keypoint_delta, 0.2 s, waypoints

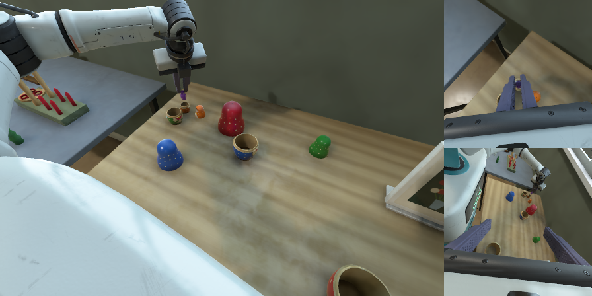R 231 38 9, -48 62 62, 55 -34 77, 128. L -135 354 587, -17 88 45, 93 0 36, 13. Base. Head 33 48. Camera 449, 0 75 67, 100 0 0

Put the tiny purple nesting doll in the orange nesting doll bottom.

R500500500 L505511504482500496493500493 B500500500 E499500
